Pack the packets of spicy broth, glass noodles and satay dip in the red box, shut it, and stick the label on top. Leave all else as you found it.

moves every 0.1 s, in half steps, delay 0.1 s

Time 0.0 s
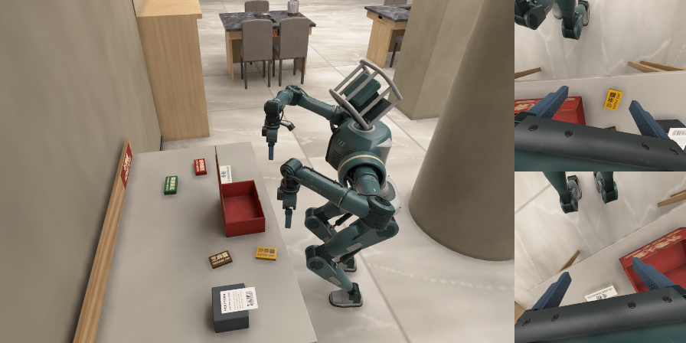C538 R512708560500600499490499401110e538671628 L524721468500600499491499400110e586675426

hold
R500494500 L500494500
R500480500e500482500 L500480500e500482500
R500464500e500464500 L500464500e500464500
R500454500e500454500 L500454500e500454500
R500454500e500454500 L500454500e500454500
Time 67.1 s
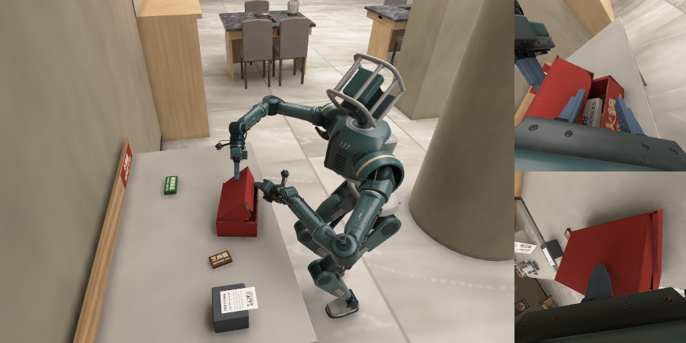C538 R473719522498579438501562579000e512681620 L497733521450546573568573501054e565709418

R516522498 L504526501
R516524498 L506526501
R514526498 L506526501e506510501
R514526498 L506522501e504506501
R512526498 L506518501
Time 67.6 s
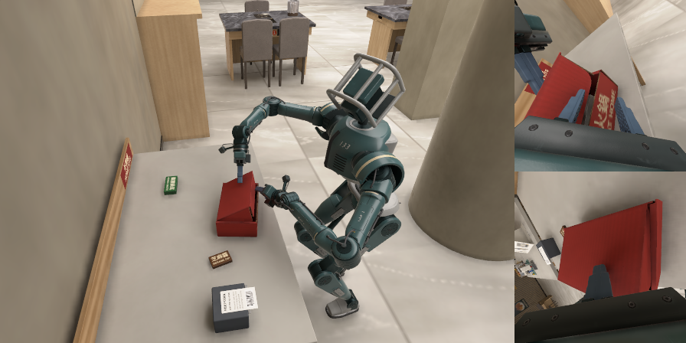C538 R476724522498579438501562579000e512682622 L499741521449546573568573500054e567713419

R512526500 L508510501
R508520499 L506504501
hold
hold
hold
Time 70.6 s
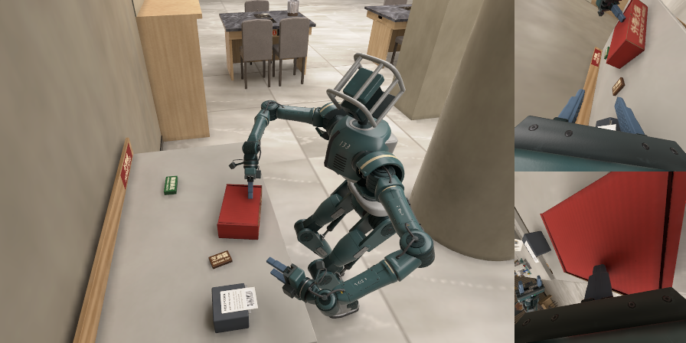C538 R487738513498579438502562579000e510686617 L506724408426514566522598504055e609689402

L495494431
L497496461
L498500488
hold
hold
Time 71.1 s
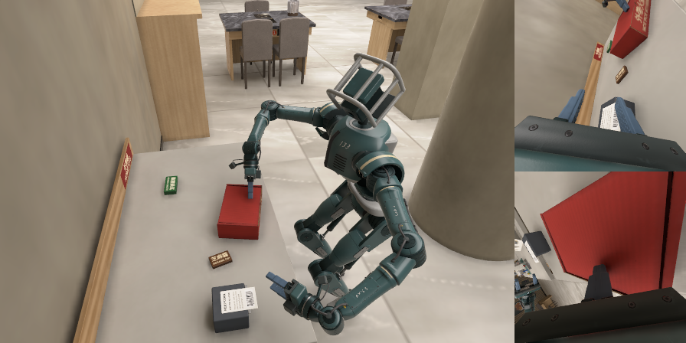C538 R487738513498579438502562579000e510686617 L506723399425514565521598504055e605689402

R500482498 L496526497500494498483e494496497
R496460501 L492550497498492498500
R478446517500502500500 L488562496498490500500
R459448539500504498500 L488564498498490500500
R445458553500506498500 L480554497498492498500
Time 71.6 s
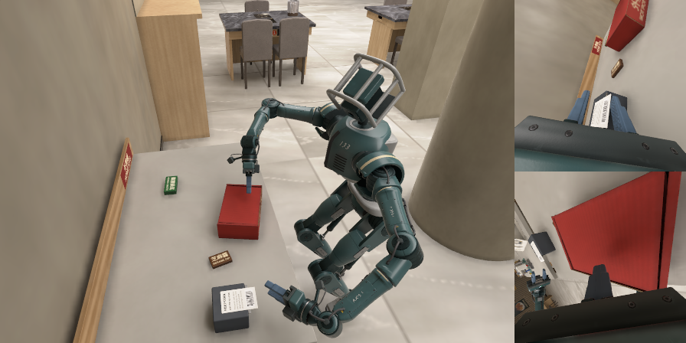C538 R484730515498579439503562579000e511684618 L504734398421515560522597505038e602690402

R440466557500506500500 L470540496498494498500
R447476550500506500500 L465524493
R459482539 L465512493
R477490521 L463504493
R491498507 L465502493
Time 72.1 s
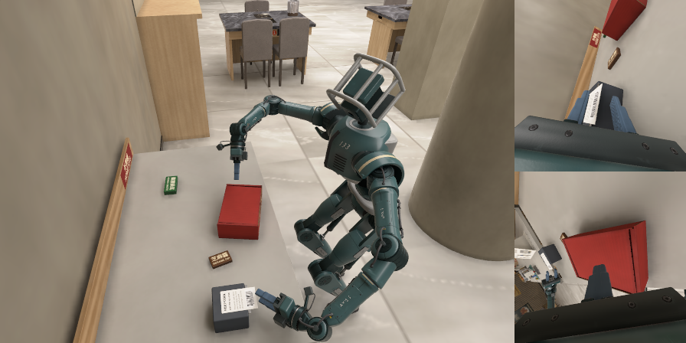C538 R471722528496579439507562579000e513682624 L496741396420516557523597504038e593695404

L478500497
hold
hold
hold
L500502500500500500462
hold
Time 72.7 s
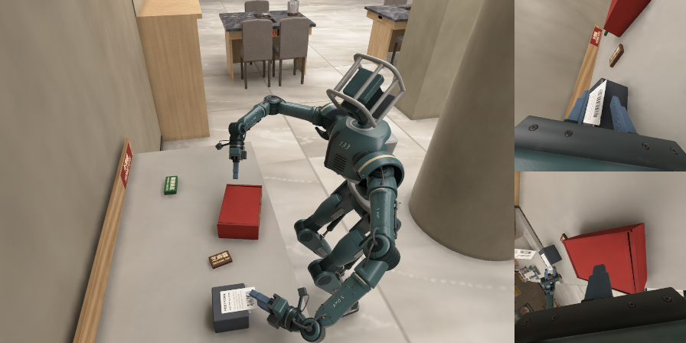C538 R471723528496579439506561579000e513682624 L492741396420516557523597504038e588696405

L500500500
hold
hold
hold
hold
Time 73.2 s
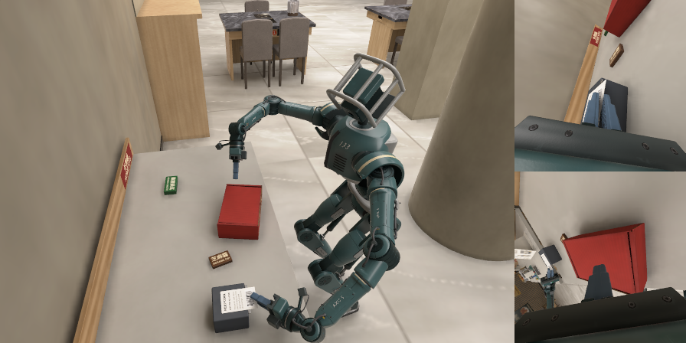C538 R471723528496579439506561579000e513682624 L492741396420516557523597504004e588696405

hold
R500500498 L502506500
L506486501
L510464503
L515444510
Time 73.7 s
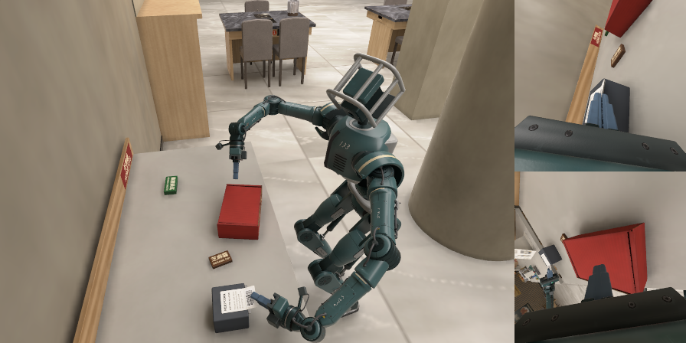C538 R471723528496579439507561579000e513682624 L492738396420516557522597504000e591694404

L513442522500500500500
L507462553500504502500
L501484585500506502500
L499494601500506502500
L499494601500506502500
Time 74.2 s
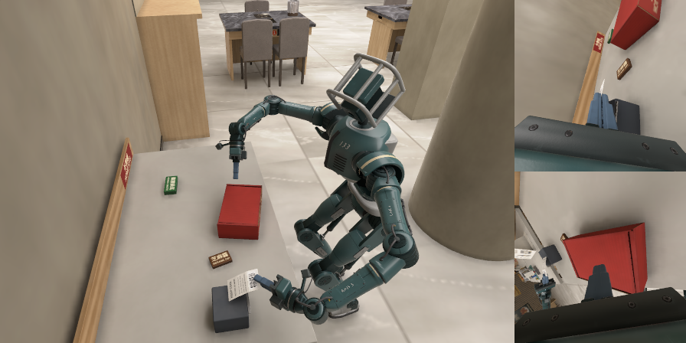C538 R471722528496579439506561579000e513682624 L494729407421516559522598504000e600689403

L499496603499508504500
L499498603499508504500
L501498603500508502500
L501498601502506502500e490494499
L499496601502506502500e484498502
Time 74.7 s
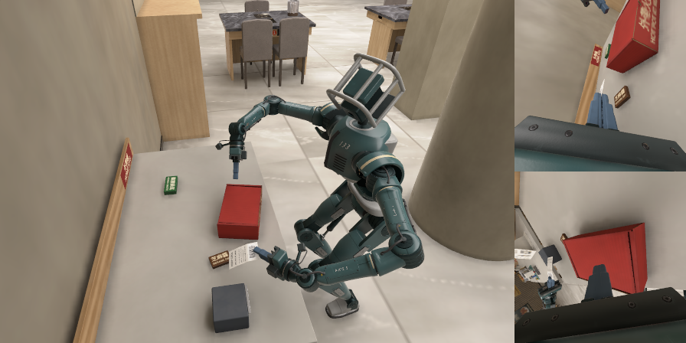C538 R471722528496579439506561579000e513682624 L493728434424514563520598502000e603689402

L499496601500506502500e482504502
L499498603500508502500
L499496601499508504500
L499498601499506504500
L499498599500506502500
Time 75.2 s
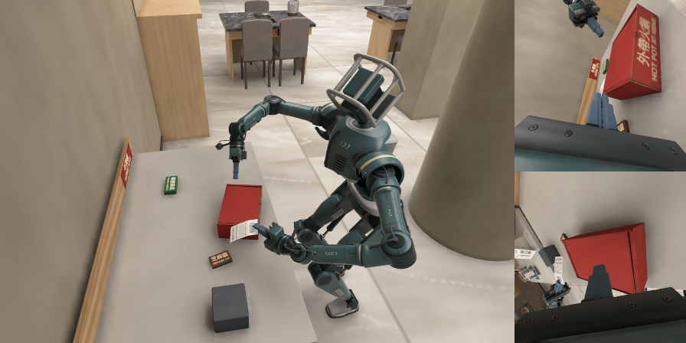C538 R471722528496579439506561579000e513682624 L493727462428512568517599501000e597690403

L501496601500506502500
L499496601502506502500
L499496601502506502500
L499496597499506504500
L501496587499506504500
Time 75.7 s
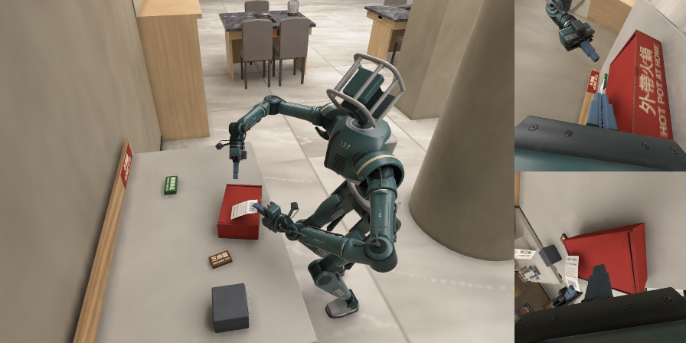C538 R471722528496579439506561579000e513682624 L492726489431511572515599500000e587700406

L499496568500504502500
L499498540
hold
hold
hold
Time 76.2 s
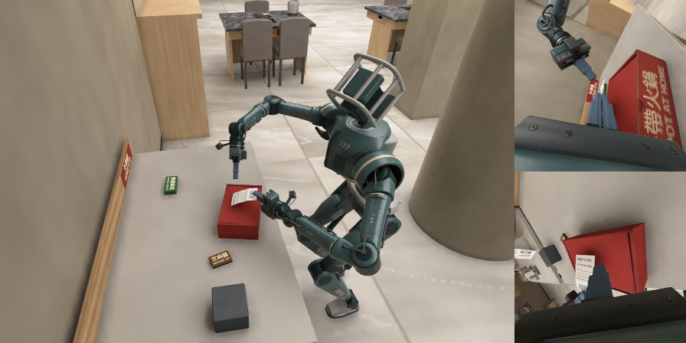C538 R471722528496579439506561579000e513682624 L491726504433510574514599499000e581711411

R498504471 L498518502502502500500
R498510441 L496538503
R500514423502500502500 L493546505
R500516423 L493542505
R498526435 L496526503
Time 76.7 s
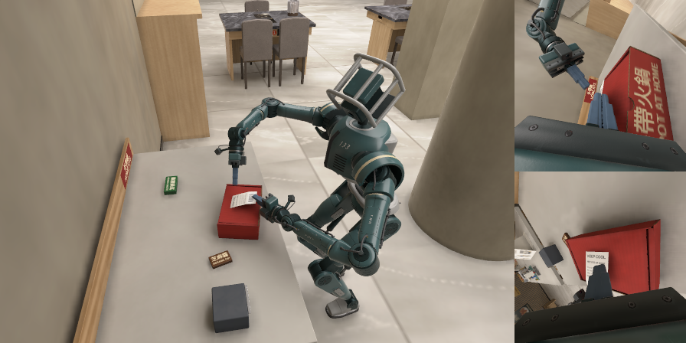C538 R471725515496579439506561579000e509682612 L490733505434509575514599500000e579715413

R498542453
R499546476 L500502500
R501544490
R500536498
R500530500
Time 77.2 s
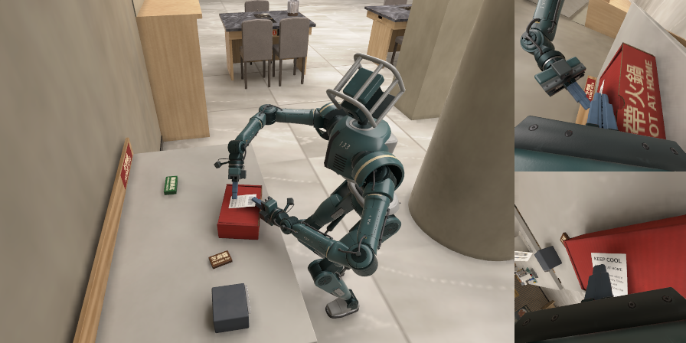C538 R471735507496579439506561579000e507688606 L490736505434509575514599500000e579716414

R500516500
hold
hold
L500500500500500500513
hold
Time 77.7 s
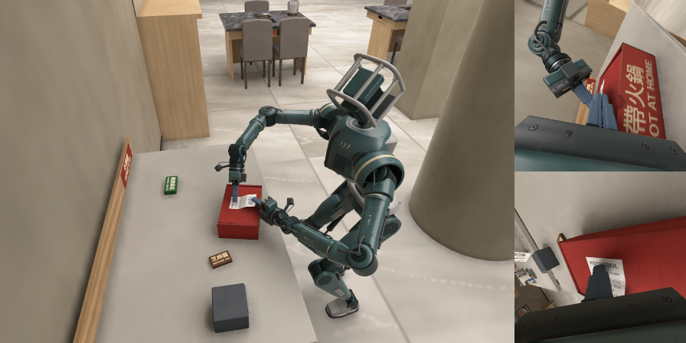C538 R471737507495579439506561579000e507688606 L490736505434510574514599499000e579716414

hold
hold
L502500498
R500510500 L517498490
R500512500 L533496480
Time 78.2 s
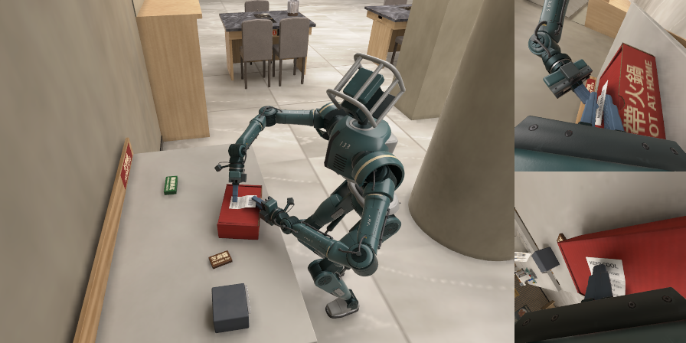C538 R471737506495579439506562579000e507688606 L491736505434510574514599499013e581715413

R500512502 L539492467
L530490458
L511482445
R500510502 L493478430
R502498502 L482476421
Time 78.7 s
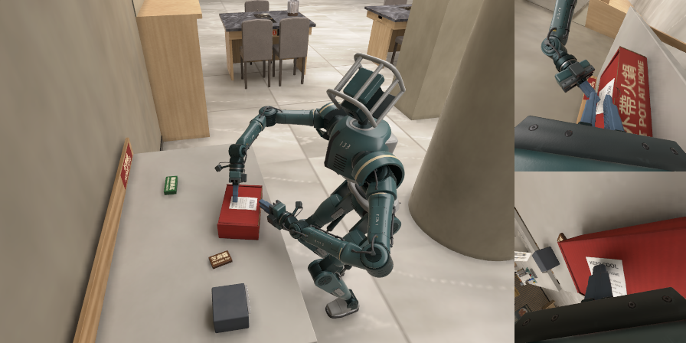C538 R471737506495579438506562578000e507689606 L498733496434510574514599499013e588707408

R508486501 L482476423
R536486499e500478514 L482474425
R559496496e503480521 L484474425
R547514496e502494514 L485478431
R520524499e501506506 L487482446
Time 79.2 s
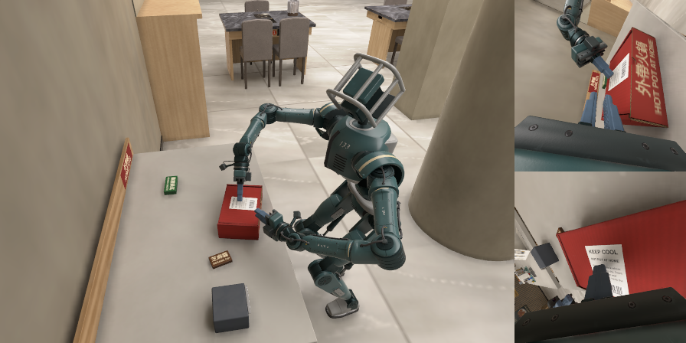C538 R478736506495579439506561579000e508685608 L494726475434509574513599500013e592692404

R504520501 L490490468
R502510500
R504498501
R510486499
R537488497 L500500500
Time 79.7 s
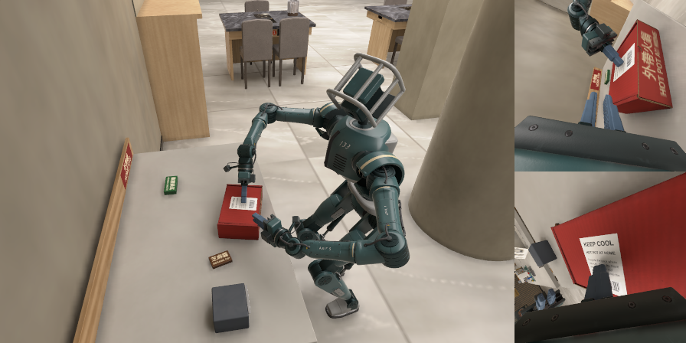C538 R480737506495579439506561579000e508685609 L492723467434509574514599500013e593690403

R557498495
R547514496
R520522499
R506518501
R502512500
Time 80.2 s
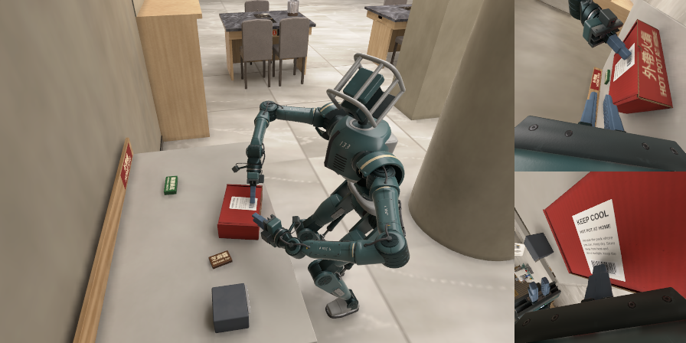C538 R489738505495579439506561579000e508684611 L492723467434509574513599500013e593690403

R502512500500500498500 L500500500500502498500
hold
hold
R502484500502500498540 L498502500500500500537
R502454502502500498540
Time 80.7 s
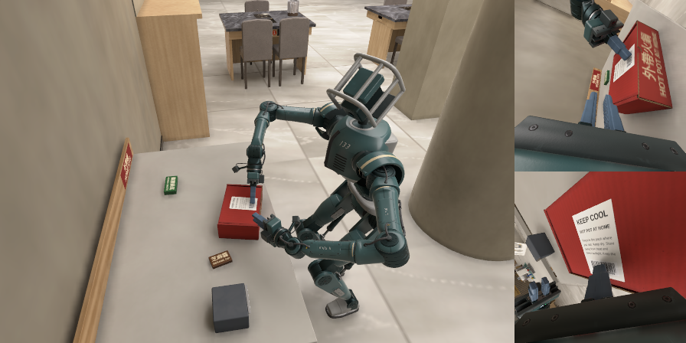C538 R489738505495578438506562578000e509684611 L492723467434509575514599500013e593690403

R502426514500500498540
R503422535500500500540 L502500500
R508438564500500500534
R513452588e536476581
R515462601
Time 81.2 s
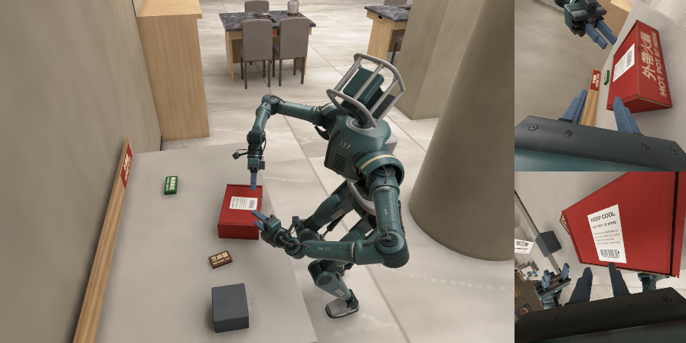C538 R491722513495579439506562579034e511678619 L492723467434509575514599500050e593690403

R515464603
R513466603
R513468599
R513472586
R509478568
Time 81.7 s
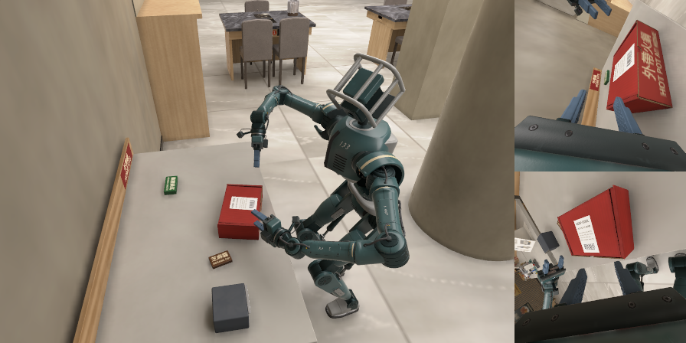C538 R495712542495579439506562579050e528677645 L492723467434509575514599500050e593690403

R505488539
R502496512
hold
hold
hold
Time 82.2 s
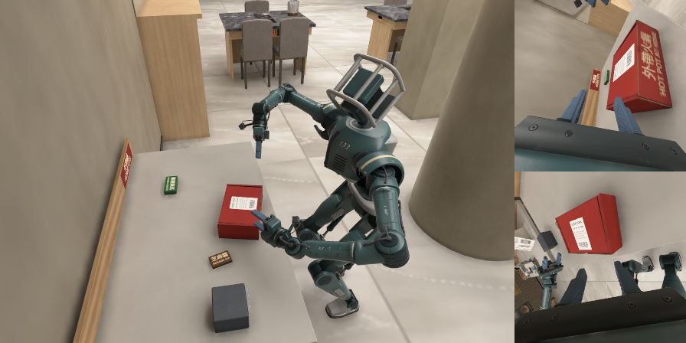C538 R496710549495579439506561579050e531677649 L492723467434509575514599500050e593690403

hold
hold
hold
hold
hold
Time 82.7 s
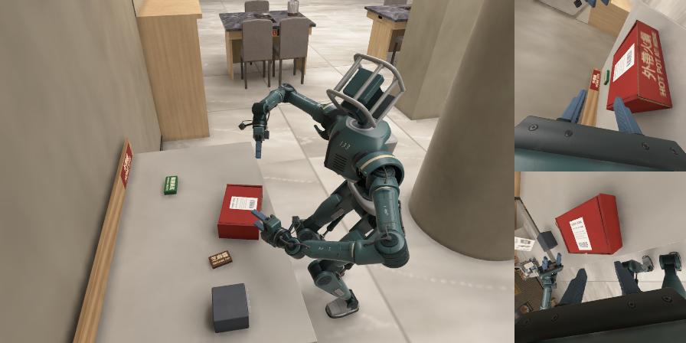C538 R496710549495579439506561579050e531677649 L492723467434509575514599500050e593690403

hold
hold
hold
hold
hold
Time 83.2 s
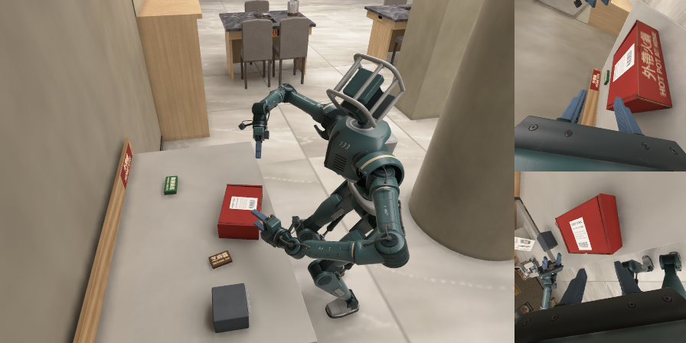C538 R496710549495579439506561579050e531677649 L492723467434509575514599500050e593690403

done
